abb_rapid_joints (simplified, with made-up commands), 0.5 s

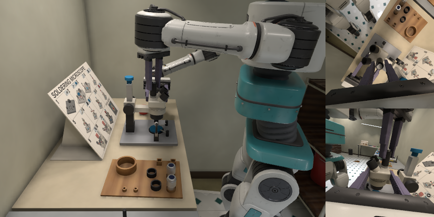R joints 58 29 -81 57 -24 79 -111, 453 -18 164, -33 93 -13, 94 34 2, 70. L joints 93 14 -89 88 -88 92 -133, 459 11 230, 1 0 -100, 45 89 1, 36. Torso joints 396. Base. Camera 164 805 535, 27 -86 -43, -95 -32 3
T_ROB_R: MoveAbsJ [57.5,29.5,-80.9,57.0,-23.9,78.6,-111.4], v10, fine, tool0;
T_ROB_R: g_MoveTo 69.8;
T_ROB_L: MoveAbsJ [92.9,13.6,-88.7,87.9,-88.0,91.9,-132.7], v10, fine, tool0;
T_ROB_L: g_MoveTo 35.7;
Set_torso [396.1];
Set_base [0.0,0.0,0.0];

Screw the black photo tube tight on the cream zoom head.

T_ROB_R: MoveAbsJ [57.5,29.4,-80.9,56.8,-24.0,78.7,-111.4], v10, fine, tool0;
T_ROB_R: g_MoveTo 59.7;
T_ROB_L: MoveAbsJ [94.1,13.6,-90.4,88.0,-86.9,90.5,-71.9], v20, fine, tool0;
